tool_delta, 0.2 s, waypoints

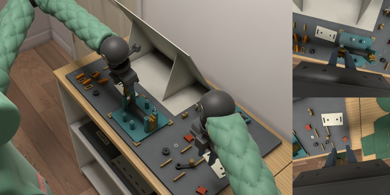R 164 862 578, 0 100 0, 61 0 -79, 30. L -70 901 895, 15 97 20, 61 7 -79, 21. Camera 1033, -1 73 68, 100 1 0

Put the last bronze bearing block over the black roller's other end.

R500500500500500500500 L500499501500500500479
